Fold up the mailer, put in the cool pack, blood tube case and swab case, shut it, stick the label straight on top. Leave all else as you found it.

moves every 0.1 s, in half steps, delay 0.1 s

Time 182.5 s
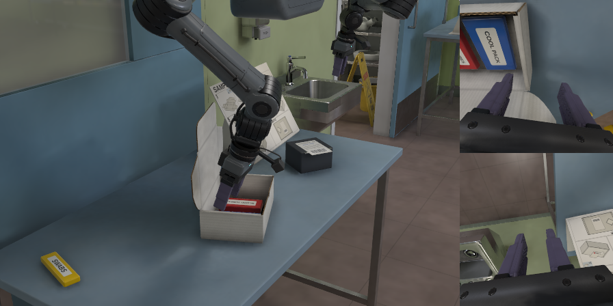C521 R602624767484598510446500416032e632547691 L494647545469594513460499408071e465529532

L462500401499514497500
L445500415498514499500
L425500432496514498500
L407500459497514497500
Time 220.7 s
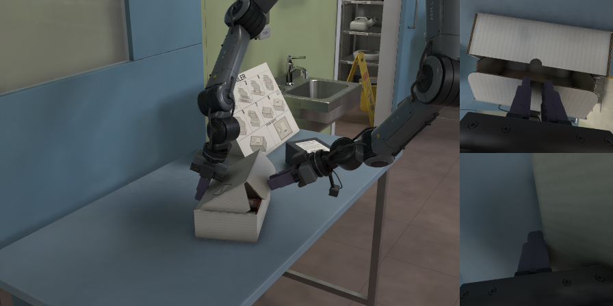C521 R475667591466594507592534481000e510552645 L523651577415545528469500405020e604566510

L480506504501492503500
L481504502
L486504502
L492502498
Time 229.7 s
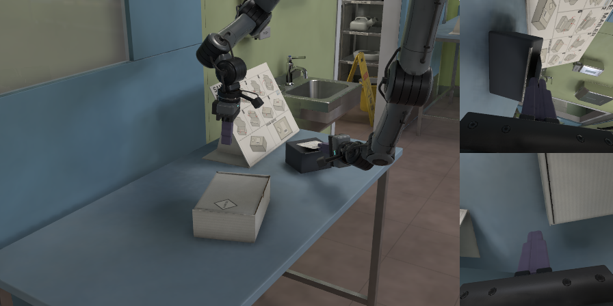C521 R495639624492600503476501403000e518557693 L571653656464521591492402519000e598577547

L492432432500488500500e487478404
L460458424502478501500
L428482423502468501500
L412494424502464501500
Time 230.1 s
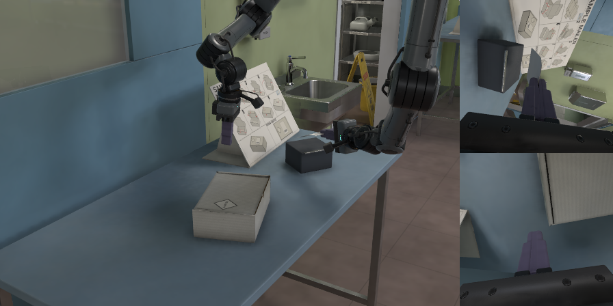C521 R495639624492600502476500403000e518558693 L568639642456521587490402519000e595572526

L413496422502462501500
L414496419500462500500
L416496419500462500500e512496488
L416496419500462500500e509498495
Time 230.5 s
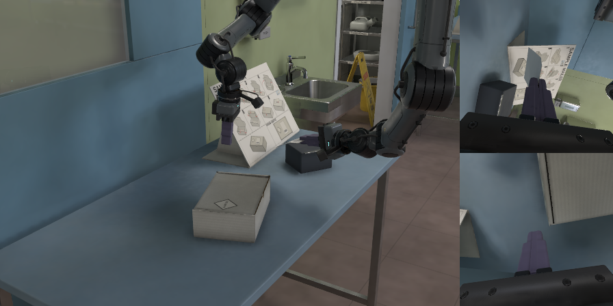C521 R495639624492600503476500403000e518558693 L549637625433521572486402515000e600571521

L416494419500462500500e510500498
L417496418500462500500e508502502
L417496418499462502500e504504506
L417494418499462502500e500504509
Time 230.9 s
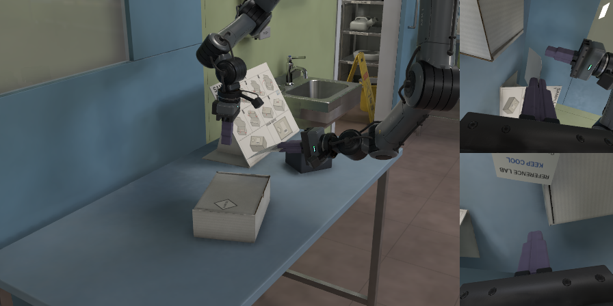C521 R495639624492600503476501403000e518557693 L530636606416521550482402510000e601570519

L420498421500462500500e495506515
L423524442500472500500
L433548469500482500500
L459538488500490500500
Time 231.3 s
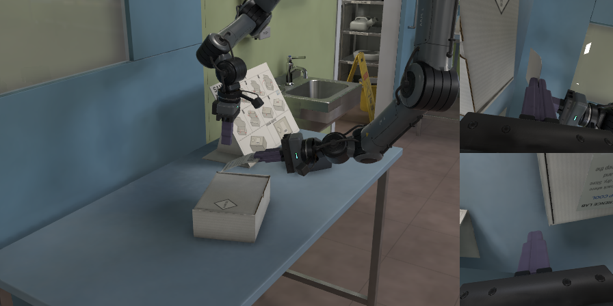C521 R495639624492600503476500403000e518558693 L512638590406521527480402506000e600572523

L488516497
hold
L500500500
hold
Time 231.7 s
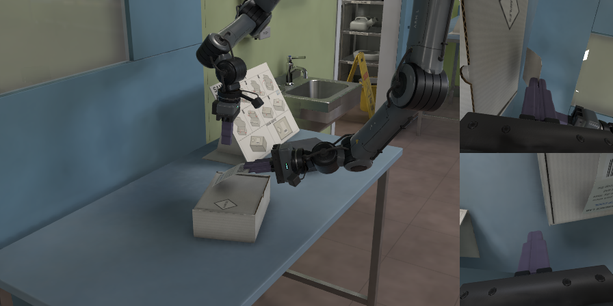C521 R495639624492600503476501403000e518557693 L507643588405520523480402505000e598574530

hold
R494510464499500497540 L502518501
R488520431498500495500 L504536500
R485522414498500495500 L508536497
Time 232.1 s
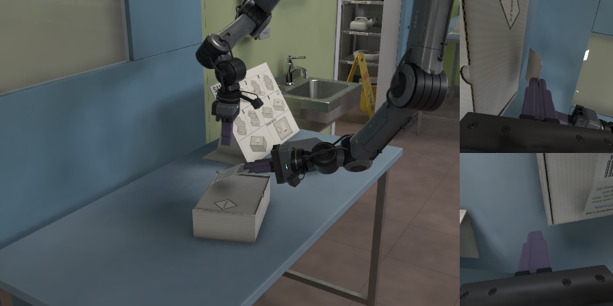C521 R494640622492600502476501403000e518558690 L507645589405520523480402505000e598574531

R485522418498500495500 L511532496
R486526421498500495500 L511530496
R490532422 L510528498
R501548436498498499500 L510522498
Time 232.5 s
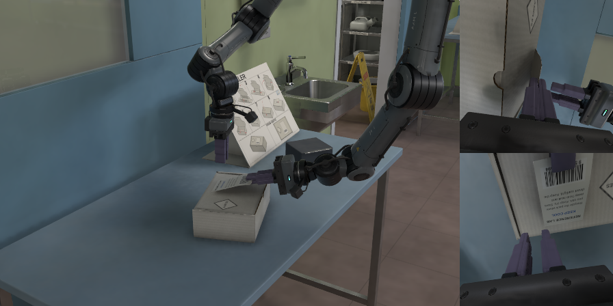C521 R491645603497600501476500403026e515560672 L509652588405520523480402505000e599576539

R510560454 L509516500
R508552477500500500500
R501536494
R497520501
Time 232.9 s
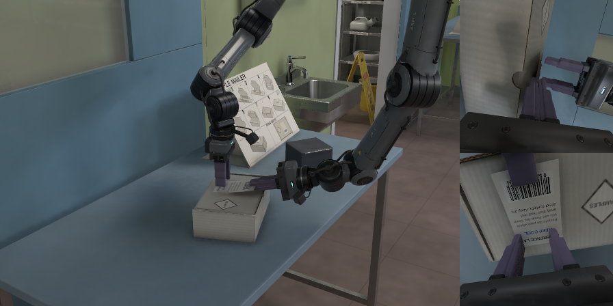C521 R492657592498600501477501403040e516561660 L511656588405520523480402505000e600576543

R501512503
hold
hold
L500498500500500500512
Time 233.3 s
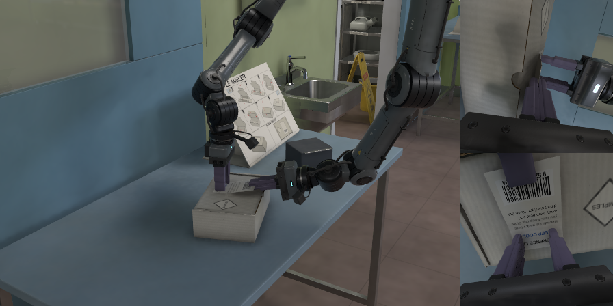C521 R491659592498600501477500403040e517561659 L511656588405520523480402505000e600576543

L500496500
L500496500
L503496499
L513496495
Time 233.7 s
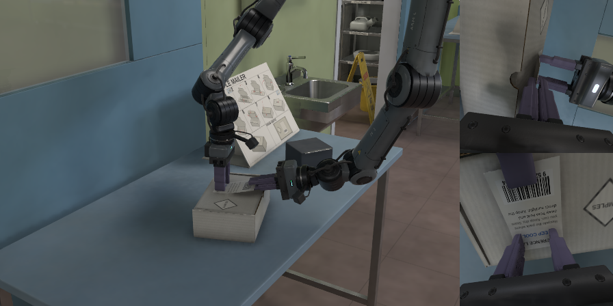C521 R491659592497600501477500403040e517561659 L511655588405520523480402505012e600576542

L528496493
L550498488
R504508502 L557492487
R508498502e495496502 L569482484
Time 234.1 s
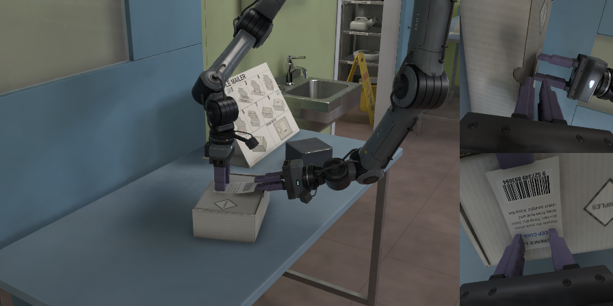C521 R491659592497600501477500403040e517561659 L516654586405521523480402505012e603576538

R516488499e497498505 L582474480
R537488491 L589470479e543484445
R556496488 L587468479e541482450
R544508492 L577472481
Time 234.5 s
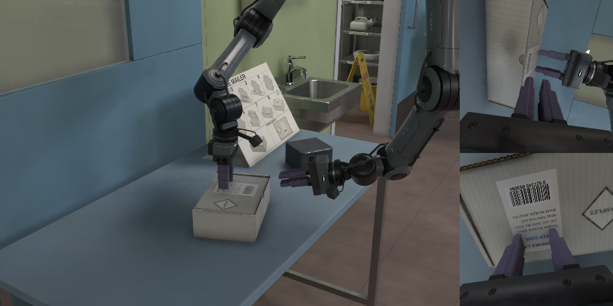C521 R495657591498600501477500403040e517562660 L533649582405521523480402505012e613574527

R514514498 L564476486
R497514501 L535486492
R500510500 L510496498
R500508500 L500500500
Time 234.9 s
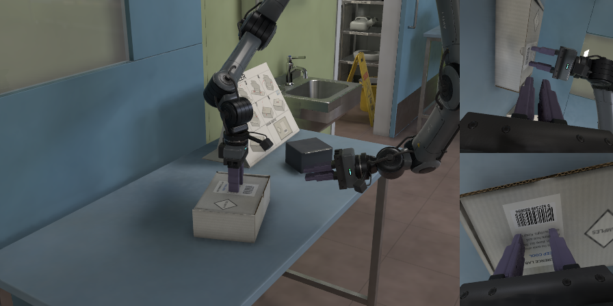C521 R501659590498600501477500403039e519563660 L547644579405521523480402505012e620570520

R502506501
R505498498
R515488496
R539488492
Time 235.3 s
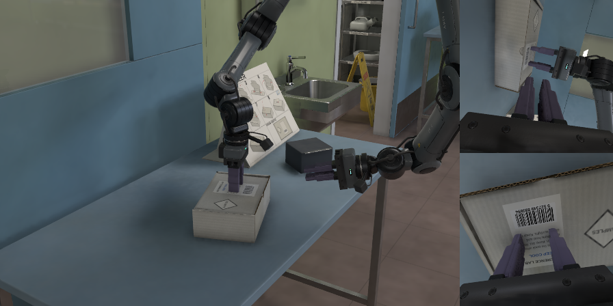C521 R501659590497600501477500403040e520563660 L547644579405520523480402505012e620571520

R556496488
R542508491
R513514495
R498512499
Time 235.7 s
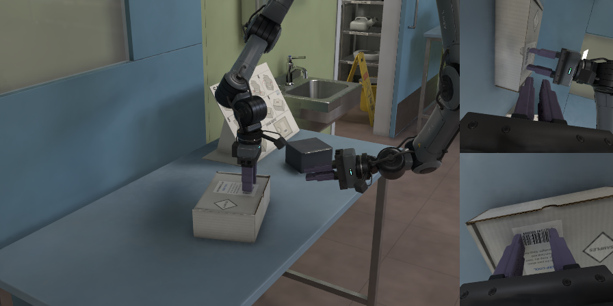C521 R510658588498600501477500403040e523566661 L547644579405521523480402505012e620571520

R500510500
hold
hold
hold
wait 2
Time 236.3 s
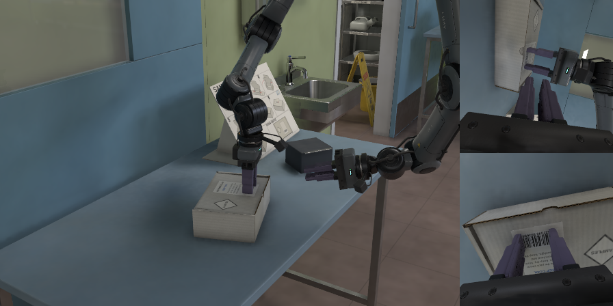C521 R510659588497600501477500403039e524566661 L547644579405520523480402505012e620571520

L503500499
hold
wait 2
R500494500501500498521 L501500498500500500540
R499476502 L501500498500500500540
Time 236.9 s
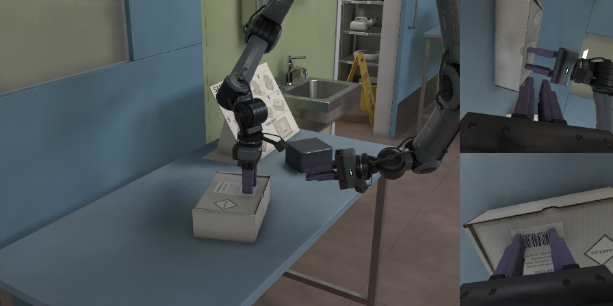C521 R510659588497600501477500403040e523566661 L547644579405520523480402505012e620571520

R489444510 L500500500500500500540
R475426526e516510527 L499500502500500500540
R463436551e522514539 L499500502500500500540
R462454573
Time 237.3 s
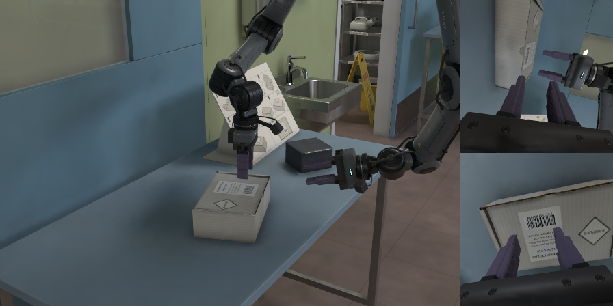C521 R507647592498600500477500403060e525567664 L547644579405520523480402505042e620571520

R456460581500500500500e473482563
R455462583e434452575
R457462584e426438578
R462464577e443440571
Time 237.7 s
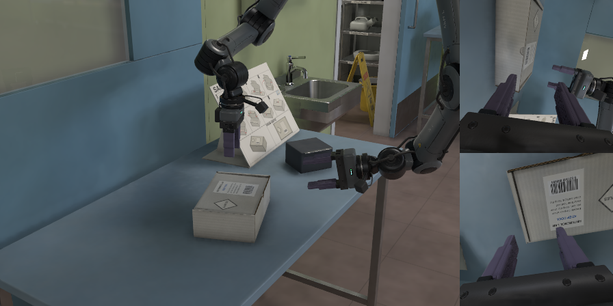C521 R497638610497600500477500403060e519563678 L547644579405520523480402505061e620571520

R478478547e467462542
R492492516
hold
hold
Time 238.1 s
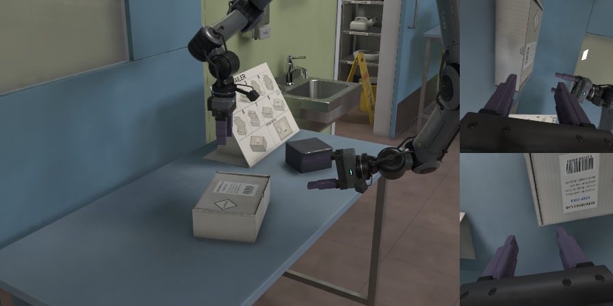C521 R494634618498600500477500403060e511554688 L547644579405521523480402505061e620571520

hold
hold
hold
hold
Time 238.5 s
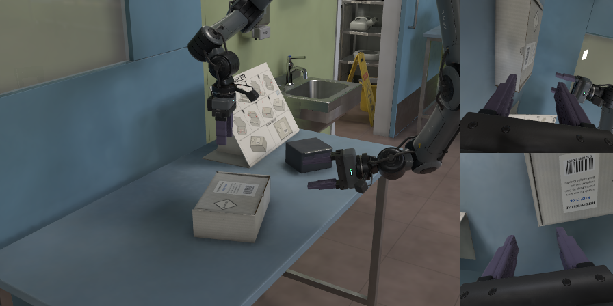C521 R493634618498600500477500403060e511554688 L547644579405520523480402505061e620571520

hold
hold
hold
hold
